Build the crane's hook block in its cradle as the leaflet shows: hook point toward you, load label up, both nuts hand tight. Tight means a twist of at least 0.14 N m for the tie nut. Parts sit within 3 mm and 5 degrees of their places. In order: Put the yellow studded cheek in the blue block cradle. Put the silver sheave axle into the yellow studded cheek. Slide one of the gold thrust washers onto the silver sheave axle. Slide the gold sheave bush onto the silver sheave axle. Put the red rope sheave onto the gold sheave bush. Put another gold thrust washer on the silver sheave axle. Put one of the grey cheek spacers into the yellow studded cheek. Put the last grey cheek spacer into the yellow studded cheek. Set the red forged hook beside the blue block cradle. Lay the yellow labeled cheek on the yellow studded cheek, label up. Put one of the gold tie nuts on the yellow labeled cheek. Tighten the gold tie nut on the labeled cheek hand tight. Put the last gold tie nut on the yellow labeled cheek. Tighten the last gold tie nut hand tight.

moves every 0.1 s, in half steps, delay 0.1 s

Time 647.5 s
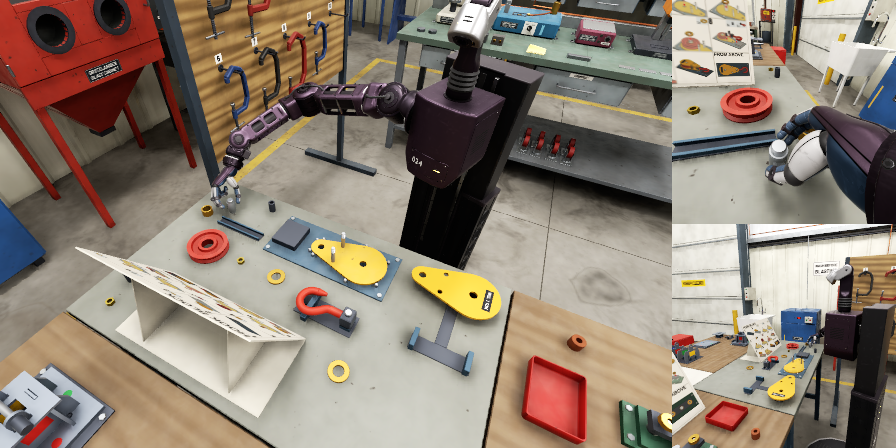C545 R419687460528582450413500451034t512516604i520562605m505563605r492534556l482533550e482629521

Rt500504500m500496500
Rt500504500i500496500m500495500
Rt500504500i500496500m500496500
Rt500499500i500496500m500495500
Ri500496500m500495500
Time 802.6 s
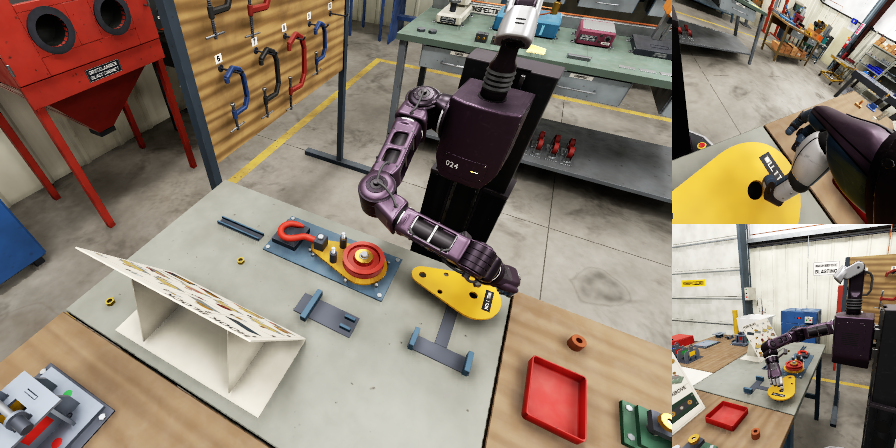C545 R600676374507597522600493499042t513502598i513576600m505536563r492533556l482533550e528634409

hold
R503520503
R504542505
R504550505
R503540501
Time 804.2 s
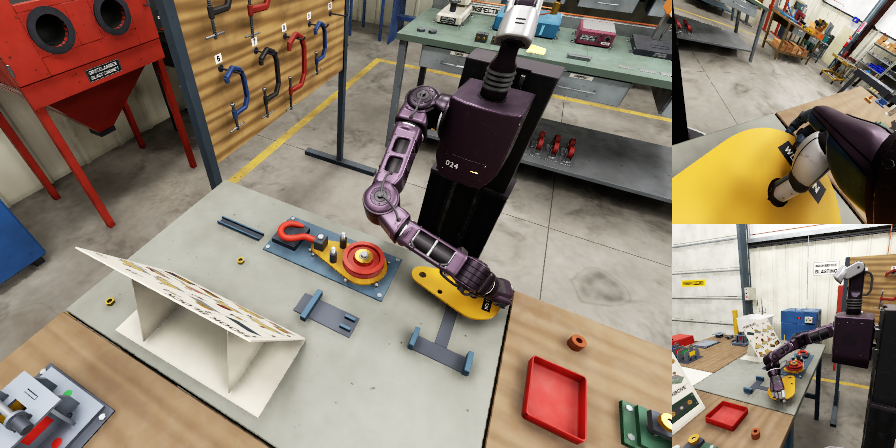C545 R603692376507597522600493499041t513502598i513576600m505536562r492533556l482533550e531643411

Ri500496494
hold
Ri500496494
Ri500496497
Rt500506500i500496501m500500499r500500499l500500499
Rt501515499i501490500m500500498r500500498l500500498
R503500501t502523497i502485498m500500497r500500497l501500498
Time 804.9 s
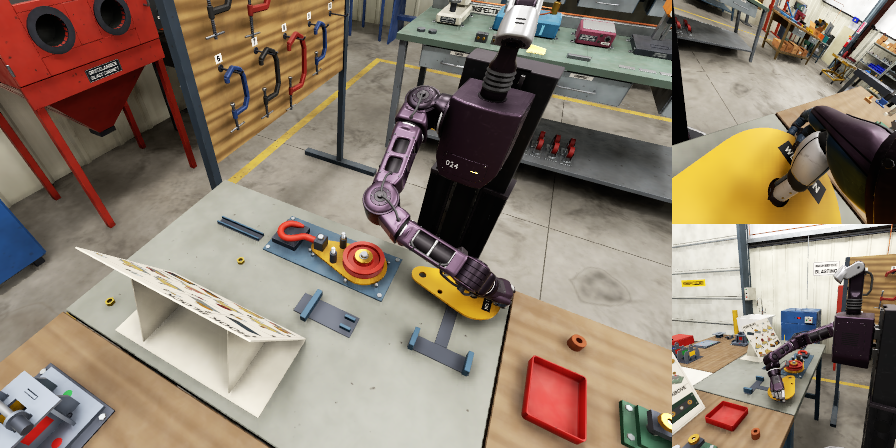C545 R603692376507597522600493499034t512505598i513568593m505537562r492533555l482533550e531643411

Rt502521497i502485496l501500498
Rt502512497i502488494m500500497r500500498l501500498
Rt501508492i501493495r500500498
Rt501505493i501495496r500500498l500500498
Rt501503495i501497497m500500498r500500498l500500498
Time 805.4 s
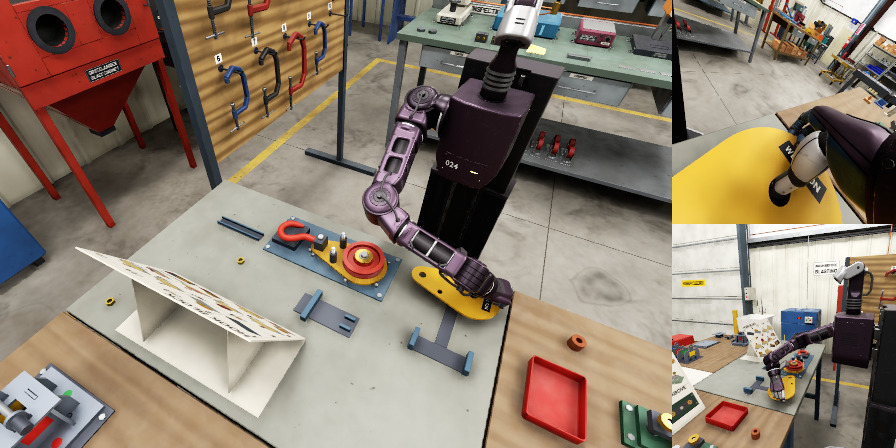C545 R603692376508597522600492499026t512512594i513563592m505538558r492533552l483533547e531644411

Rt501501498i500499498m500500498r500500498
Rt501500500m500500498r500501499l500501499
Rt501499499i500500499m501499499
R500492500r500501501l500500501
R500488500t501501498i500498500m500498501
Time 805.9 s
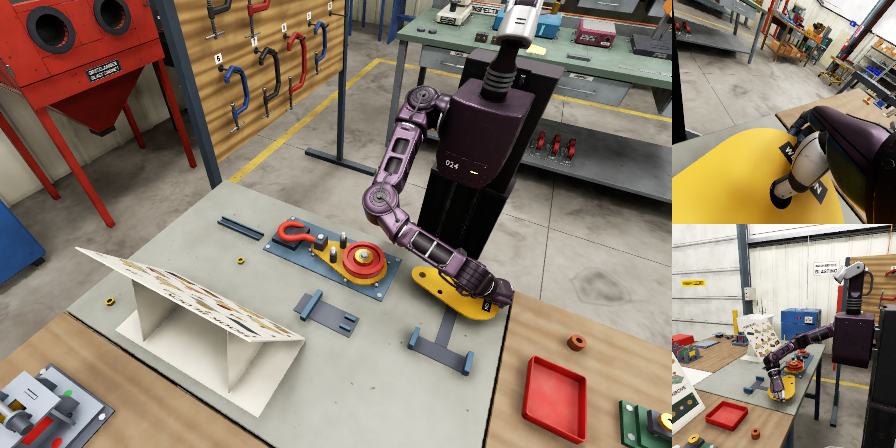C545 R603692376509597522600491499028t512510592i513564591m505538557r492534550l482534545e531644411

R501482502t501503498r500500502l500500502
R501478502m500499502r500500502l500500502
R503472501r500500502e494474492
R503462501501500506500e497472488
R503468501502500508500t502501499m500500501r500500502l501500501e498478492
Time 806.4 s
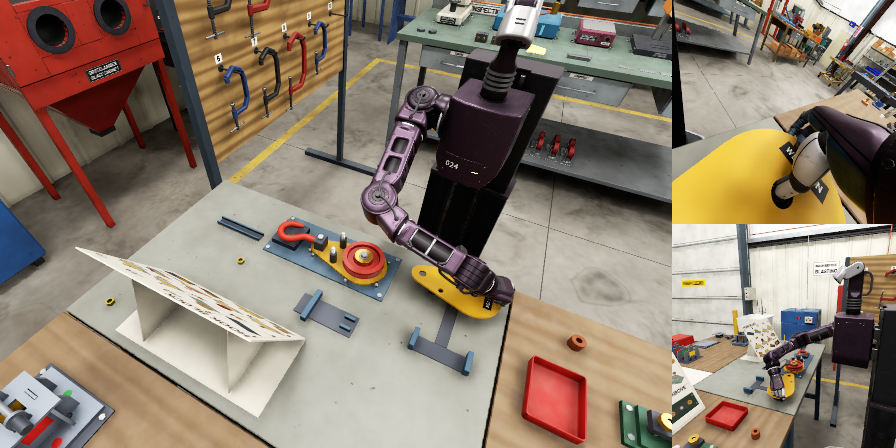C545 R603688376509597522600491499026t511512592i513564591m505537559r492534552l482534548e530641410

Re502488495
Rm500500501e500490496
R500494500i500498500e500490496
Rm500500501e500488496
hold
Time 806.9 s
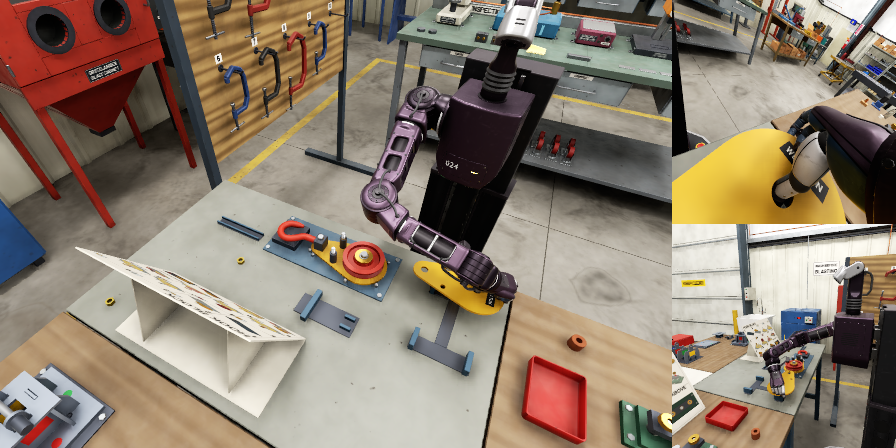C545 R603686376508597523600492499026t511512592i513564592m505537560r492534553l483533548e530641410

R503492501501500506500m500500501
R499484503
R494472505e488480499
R482460508e476476505
R475452512e467470509
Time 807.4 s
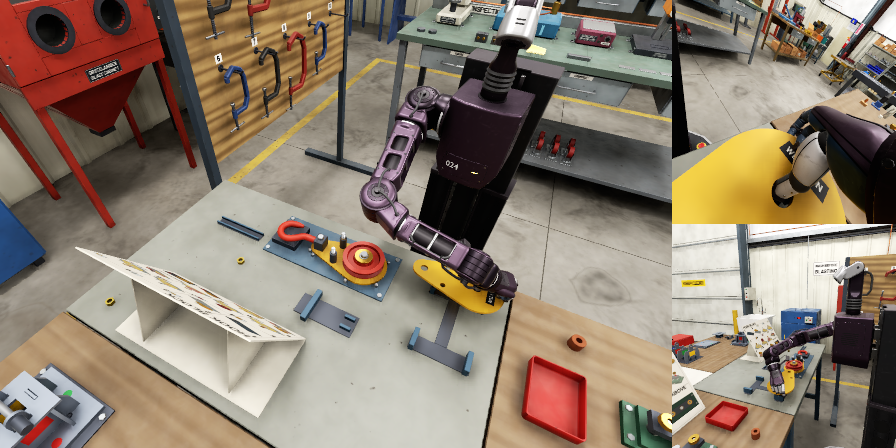C545 R602683376508597523600492499026t511512592i513565592m505536560r492534553l483533548e528639410

R459448517500500504500e453468517
R446450525499500503500l500499501e442470527
R427456532498500501500e428476544
R414468538498500501500e426482554
R408480538500500500500e427488565
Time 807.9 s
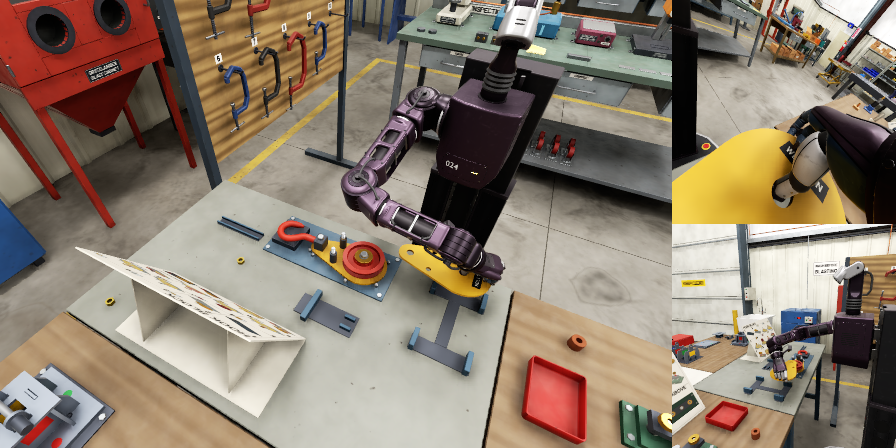C545 R588672382510597521599490498026t511512592i513565592m505537560r492534554l482533549e512634420

R406490539501500502500e433488569
R406494539501500502500e435474570
R407496541501500502500e441474572
R404496540500500500500e444468574
R406496539498500501500e451460571
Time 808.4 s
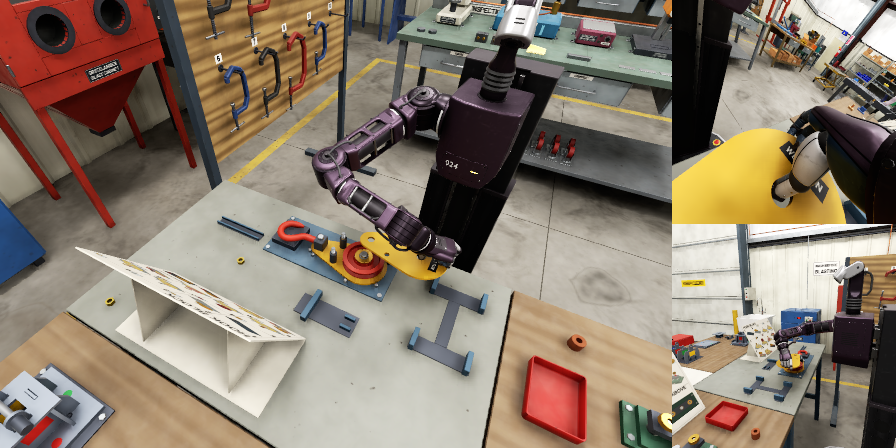C545 R563671392514597519599486498026t511512592i513565592m505536560r492534554l482533549e496631439

R406498539499500503500e459456568
R409502538501500502500e468466563
R418510533501500502500e476470553
R435514526e485476538
R456514518e491486524
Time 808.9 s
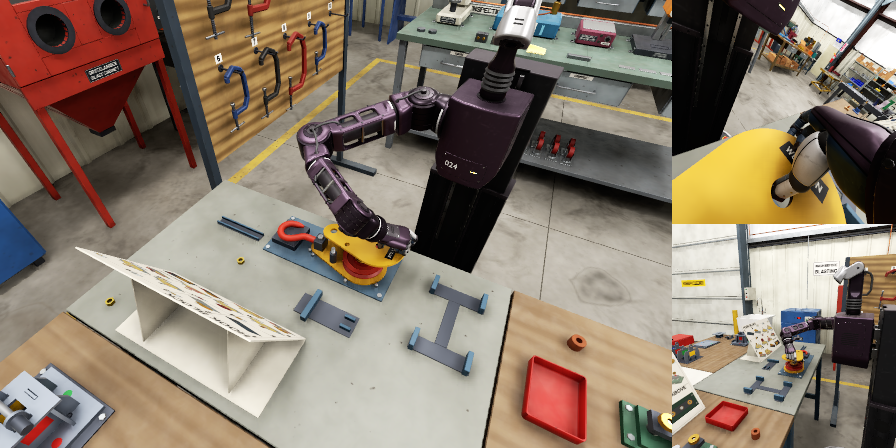C545 R540673402519597518598482497026t511512592i513564592m505536560r492534554l482533549e489624454

R475510512501500506500e494488516
R491504504e497486503
R496496502e498482496
Re498484496
hold
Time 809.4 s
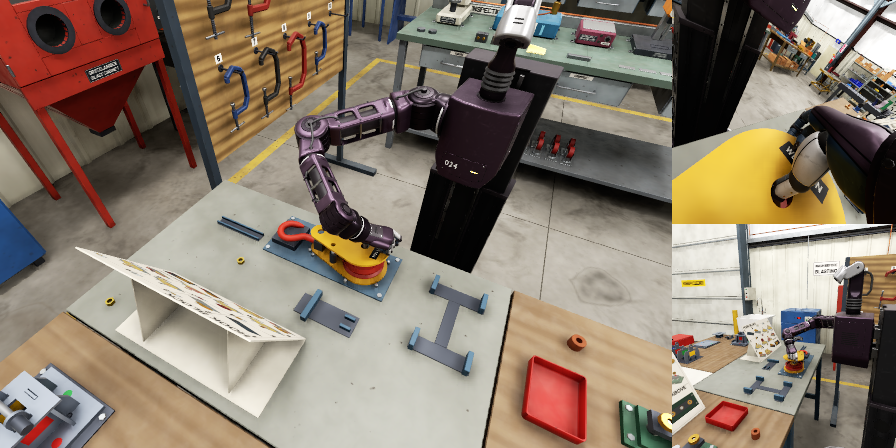C545 R535676404519597517598482497026t511512592i513564592m505536560r492534554l482533549e488622456

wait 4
R504494500
hold
hold
hold
R504498498
R504502498
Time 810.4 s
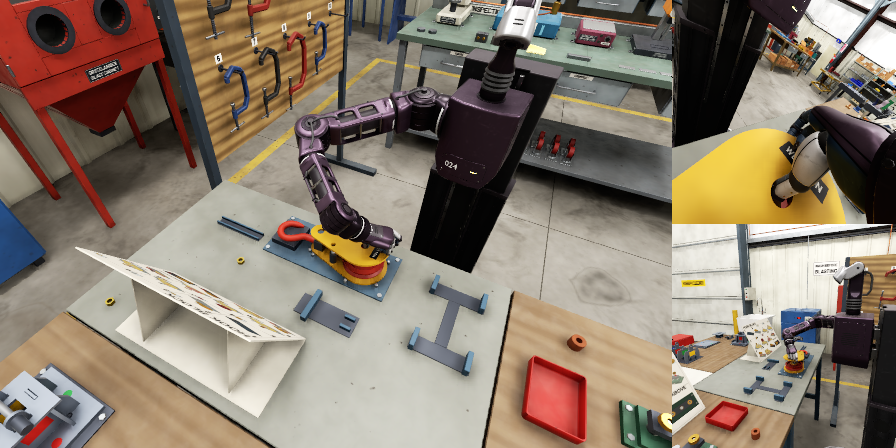C545 R535677404518597518598482497026t511512592i513564592m505536560r492534554l482533549e488622455

R502504499
R502502499
R503500501
R503498501
R503500501
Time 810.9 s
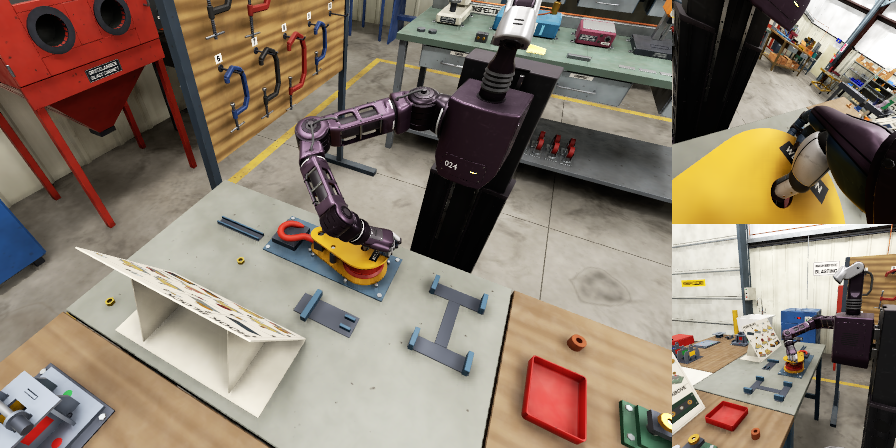C545 R535679404518597518598482497026t511512592i513564592m505536560r492534554l482533549e488623455

R502500499
hold
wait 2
R503492501500500504500
R503492501498500501500
R503492501497500499500
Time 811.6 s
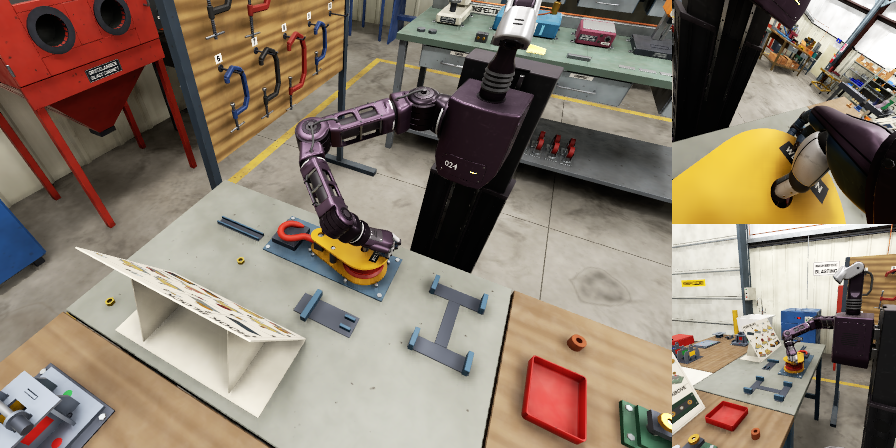C545 R535680404519597517598481497026t511512592i513564592m505536560r492534554l482533549e488624455

R502494499497500499500
R502494499
hold
hold
R502496499500500500500t501500500i500500501m500500501r500500501
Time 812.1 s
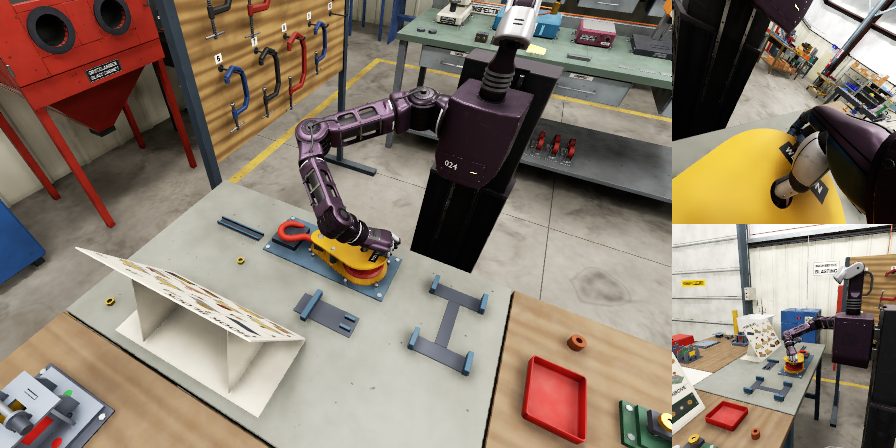C545 R535680404522596516597478498026t511511592i513564592m505536560r492534554l482533549e488625456

R499494498t502497503i500504504m500500502
R497490497t501494505i499510507r500500501l500500501e498486501
R492484497t501493505i500511506
R491482495499500503500t501494503i500507503m500500501
R491484495t500494502
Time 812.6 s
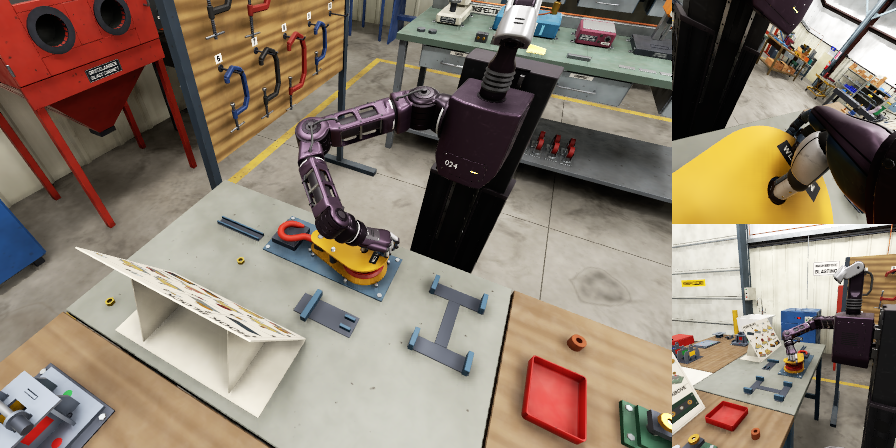C545 R534678403524596516597477498037t512506598i513575599m505536562r492534555l482532550e488624456

R489484496
R492488497
R497488497t500501499
R502482499
R503466501
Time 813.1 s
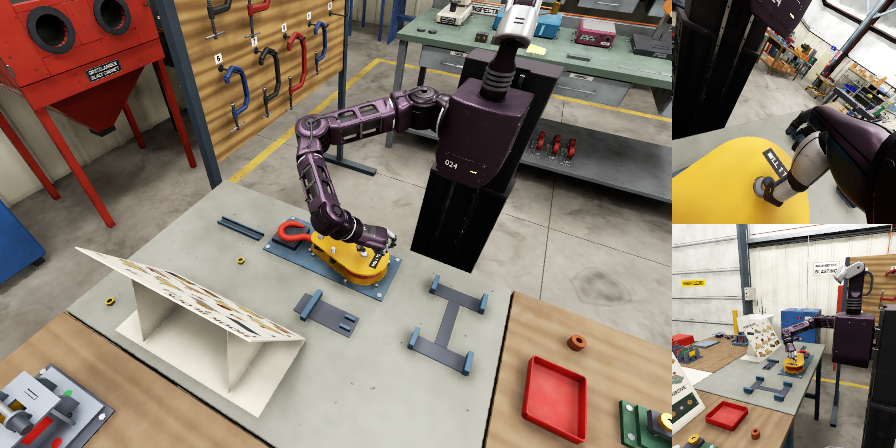C545 R531674402523596515597477498042t513501599i513576599m505536563r492534555l482533550e488622456

R503452501
R503454501
R503464501
R504480498
R504490498
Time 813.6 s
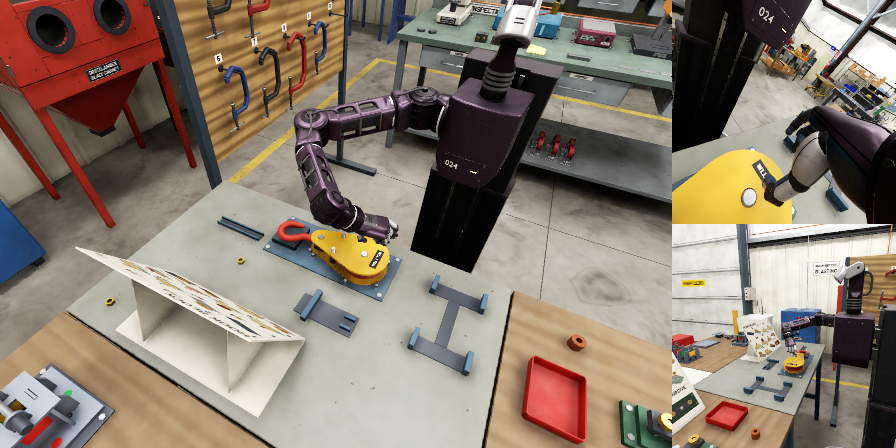C545 R531665402523596515597477498042t512502598i513576599m505536563r492534555l482533550e487618457

hold
R503498501
hold
hold
B500498502
B501493507
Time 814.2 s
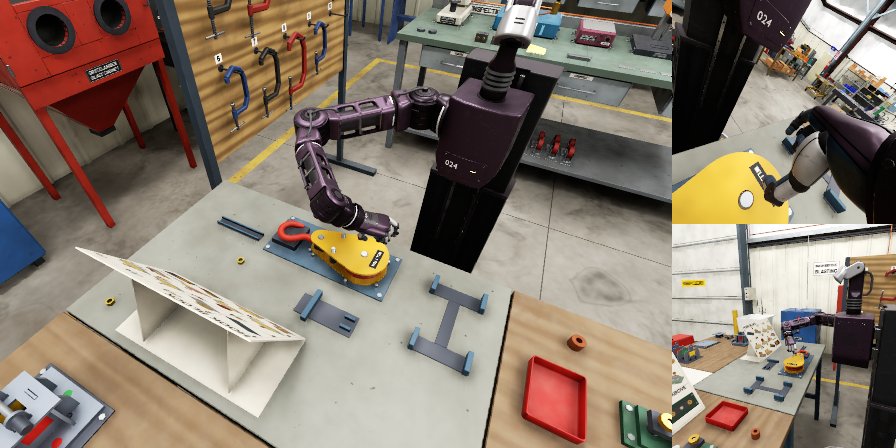C545 R531664402523596515597477498042t512502598i513576599m505536563r492534555l482533550e487618457

B503484514
B504476522
B505468529
B507460536
B509454541
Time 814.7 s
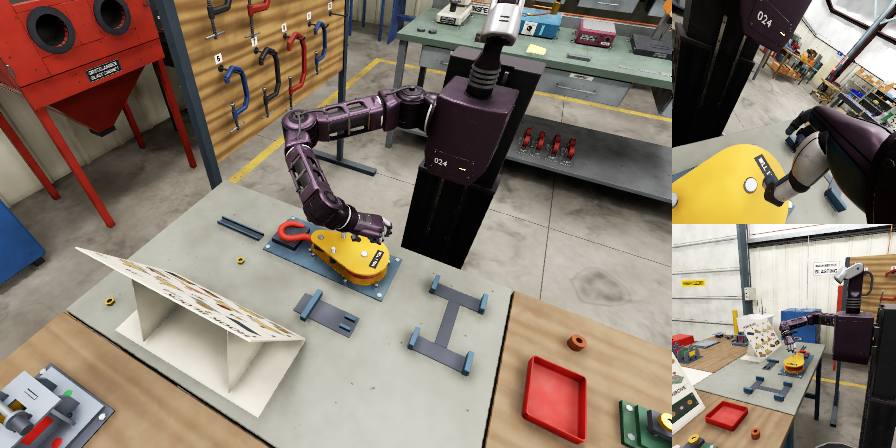C545 R525664402521596517597477506042t512502598i513576599m505536563r492534555l482533550e476618452

B510448547
B511444551
B512440555
B512439557
B512437558
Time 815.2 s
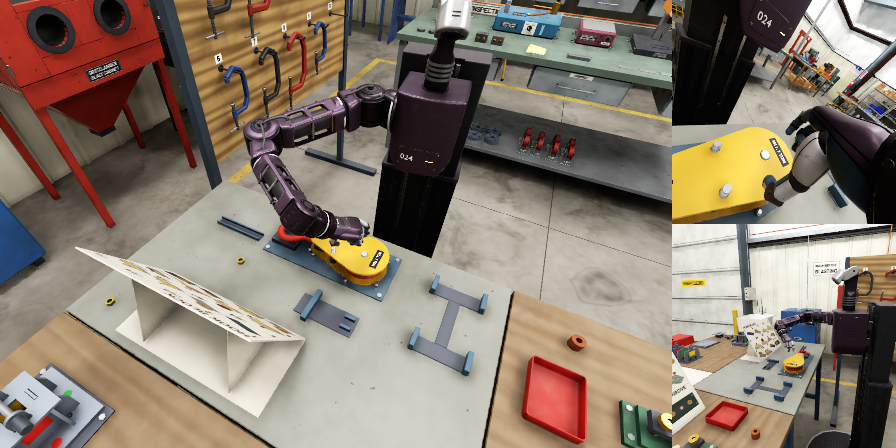C545 R510664399518596521594477525042t512502598i513576599m505536563r492534555l482533550e453618439

B513436559
B513436558
B512440555
B511442553
B511446550
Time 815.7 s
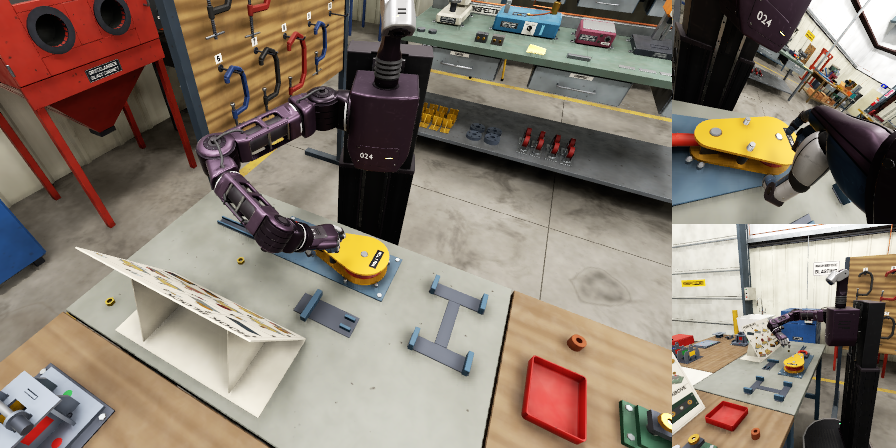C545 R495664392513596524587477543042t512502598i513576599m505536563r492534555l482533550e431618420

B510451545
B508457539
B506464532
B504472526
R503498503 B503480518
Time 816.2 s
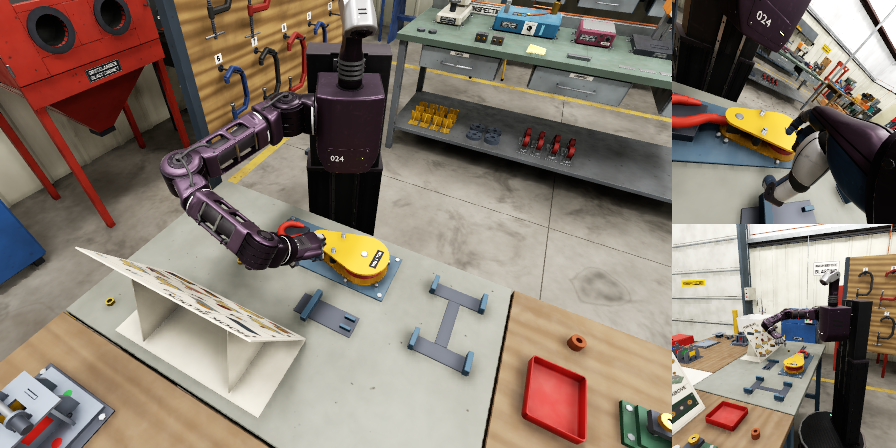C545 R486664386510596526581477555042t512502598i513576599m505536563r492534555l482533550e419618405

B502488511
hold
hold
hold
hold
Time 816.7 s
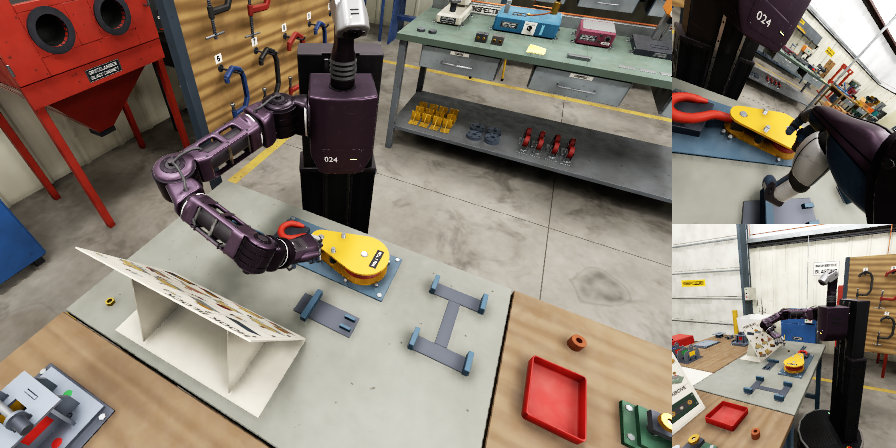C545 R485664385509596526579477556042t512502598i513576599m505536563r492534555l482533550e417618403

hold
hold
hold
hold
R478498515500502500500t500507495i500491492e481484516
R451498527500504500500t501512492i501488492e458478537
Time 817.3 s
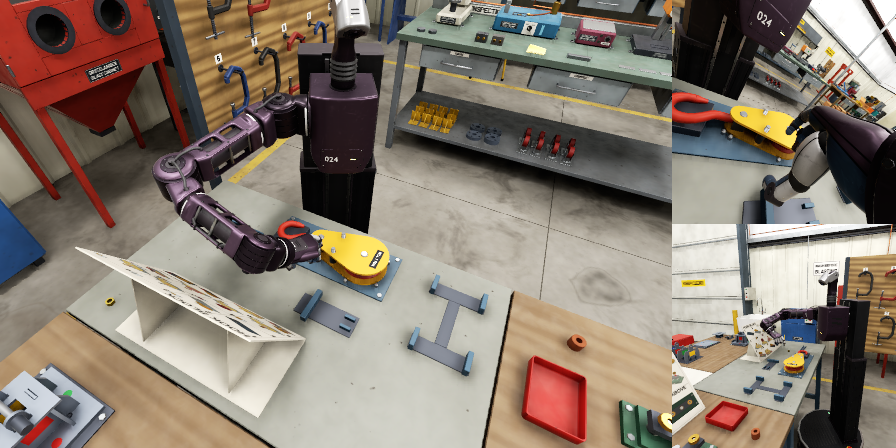C545 R483664386509596526580477556038t513504597i513573597m505536563r492534555l482533550e416617404

R424496540498514501500t501511493i501490494
R412496548496524502500t501508496i500499498
R404496554495532503500t500502499i500499500
R404496554497536503500t500506499i501492498m500500499l500500499
R406496550497540503500t500501500i500497500m500501500l500501500
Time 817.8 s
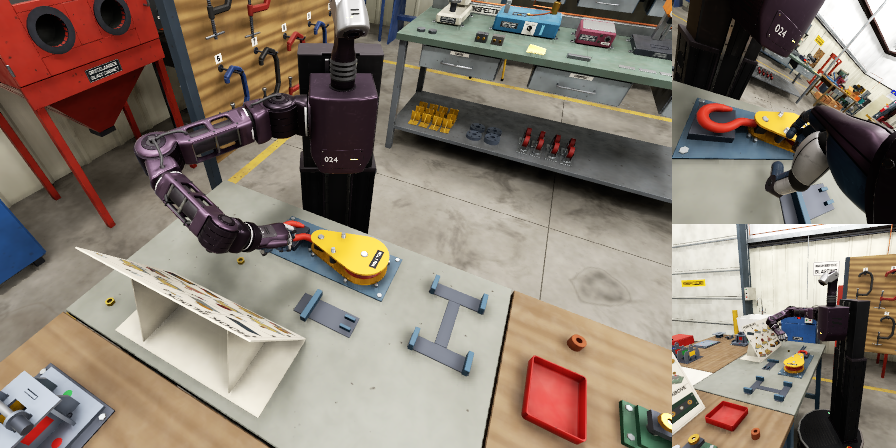C545 R463664396513597521589479541022t513516590i514564591m505536562r492534555l482533550e397614429

R406496550497544503500t501506499i501493498m500500499l500500499
R406498550496546506500t502515495i503486494m500500497r500500498l500500498
R406498548496544506500t500499501i500502501m500500501r500500501l500500501
R406498544496544506500m500500501l500500501
R403500538498544505500m500500502
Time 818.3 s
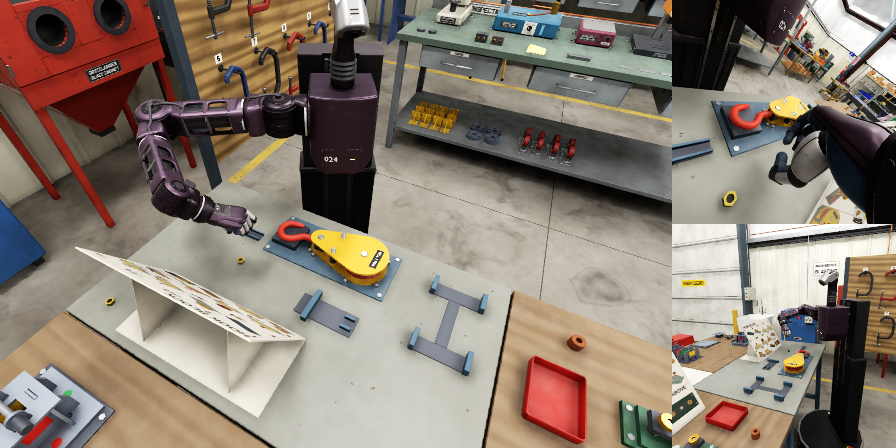C545 R438663409516598511599484504010t514524589i515555590m505537561r492534555l482533550e390612465

R401502533498544505500
R401504528499544507500
R397504521499546507500
R398506514499546507500
R398508503499544507500
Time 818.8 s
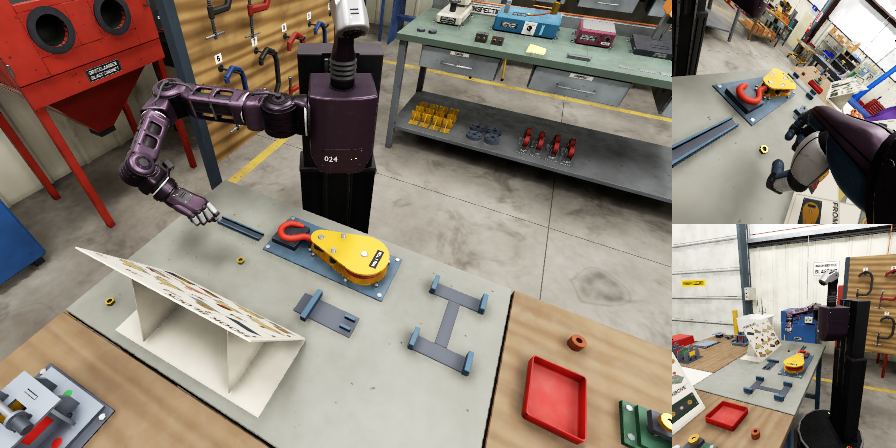C545 R409664416514599502591488460018t514518591i514561591m505537563r492534556l482533550e393610485

R398512494502544508500
R398514484502546508500
R400516474502546508500
R405520462502546508500
R410524454502546508500
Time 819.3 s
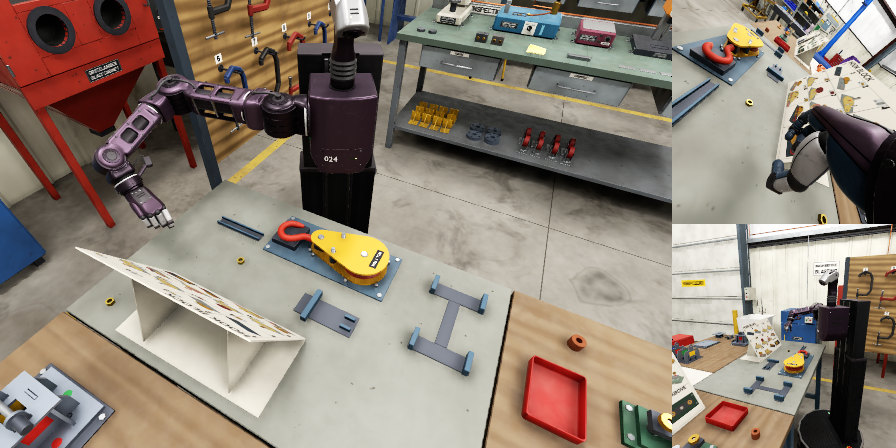C545 R384667413509600499571493430018t514518591i514561591m505537563r492534556l482533550e392610483

R418528441502546508500
R426530431502546508500
R439534420503544507500
R450538411503542507500
R461540406503538507500
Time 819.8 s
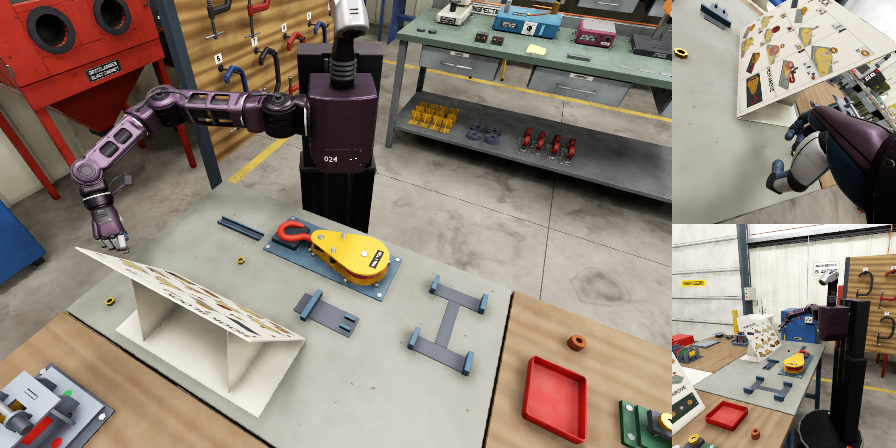C545 R364675397504600499538498408018t514518591i514561591m505537563r492534556l482533550e390613466

R469540404503534505500
R479536413500524504500
R490532425500512504500
R497522446
R501514464501502502500
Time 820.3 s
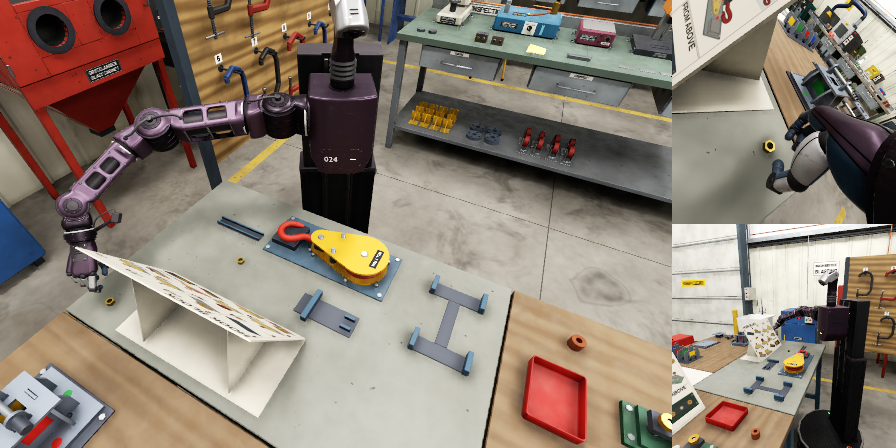C545 R357685376501600500518500402018t514518591i514561591m505537563r492534556l482533550e392618444

R502506481
hold
R504498498
hold
hold
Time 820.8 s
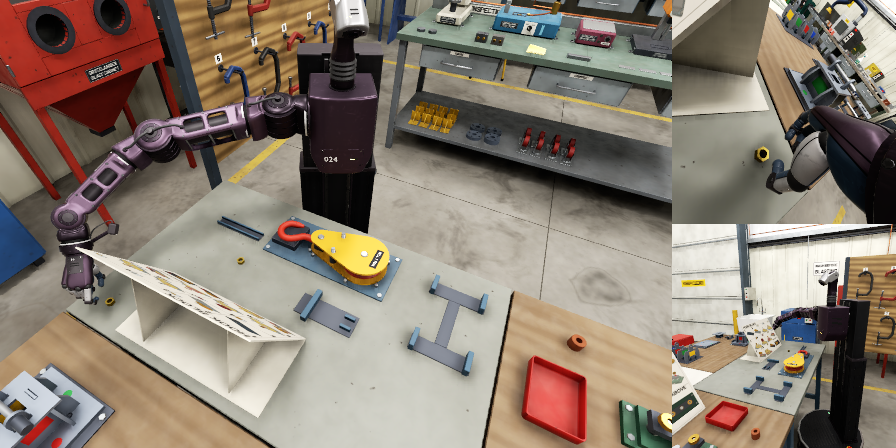C545 R356686373500600501517500401018t514518591i514561591m505537563r492534556l482533550e393619441

hold
hold
R504498500
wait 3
R512508501498500501500
R519518502498502501500
R517526503
R509530500
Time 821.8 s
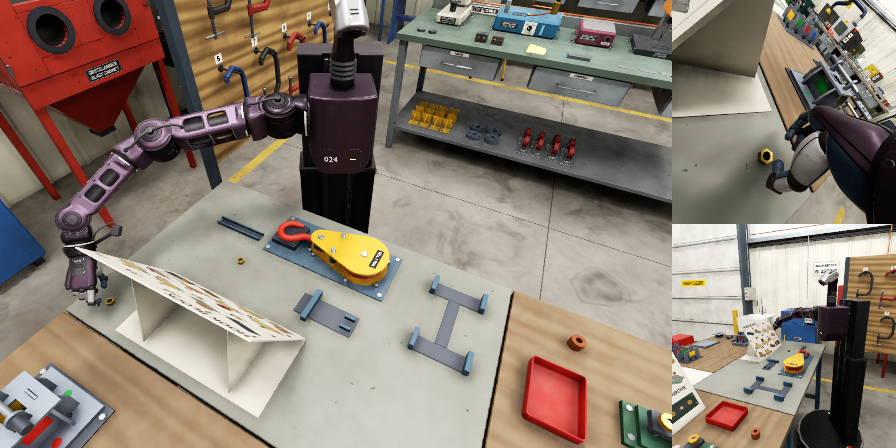C545 R358689373500600500516500401018t514518591i514561591m505537563r492534556l482533550e392619442

R504536500
R503536501
R504528500
R503516501
R503506501
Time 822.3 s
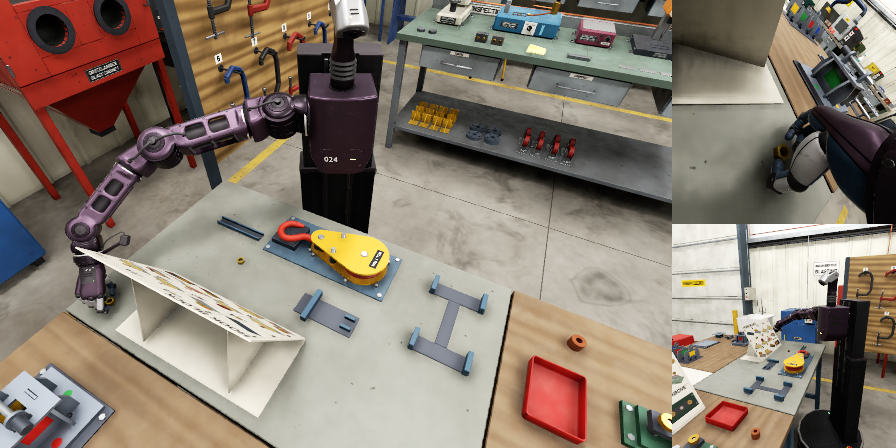C545 R359697373500600500516500401018t514518591i514561591m505537563r492534556l482533550e394624438

hold
hold
R503500501t501505500i500495501e502510504
R503502501
Ri500495500
